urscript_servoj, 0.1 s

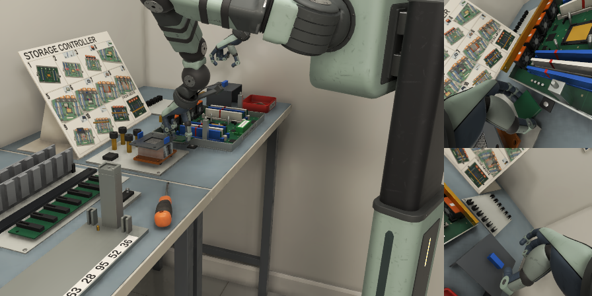R joints 117 13 1 66 -13 -18 -26, 674 -250 134, 0 -1 -100, 94 35 0, 34, tips 13 7 93, 13 72 94, 5 36 62, -8 34 55. L joints 107 34 43 116 40 32 -15, 472 168 29, -10 -6 -99, -99 -3 10, 48, tips 13 -9 105, 20 -70 105, 5 -70 105, -8 -35 47. Torso joints 795. Base. Camera -434 1052 481, 61 -71 -36, -75 -66 2
servoj([2.0437, 0.2332, 0.0170, 1.1597, -0.2254, -0.3123, -0.4609]) # right
rq_move(146) # right
set_thumb([0.013, 0.007, 0.093]) # right
set_index([0.013, 0.072, 0.094]) # right
set_middle([0.005, 0.036, 0.062]) # right
set_ring([-0.008, 0.034, 0.055]) # right
servoj([1.8752, 0.5911, 0.7510, 2.0239, 0.6954, 0.5524, -0.2668]) # left
rq_move(104) # left
set_thumb([0.013, -0.009, 0.105]) # left
set_index([0.020, -0.070, 0.105]) # left
set_middle([0.005, -0.070, 0.105]) # left
set_ring([-0.008, -0.035, 0.047]) # left
set_torso([0.795])
set_base([0.000, 0.000, 0.0000])

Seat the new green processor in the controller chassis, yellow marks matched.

servoj([1.8817, 0.5938, 0.7514, 2.0273, 0.6998, 0.5474, -0.2656]) # left
rq_move(150) # left
set_thumb([0.014, -0.021, 0.104]) # left
set_index([0.020, -0.064, 0.105]) # left
set_middle([0.005, -0.064, 0.104]) # left
set_ring([-0.009, -0.036, 0.047]) # left
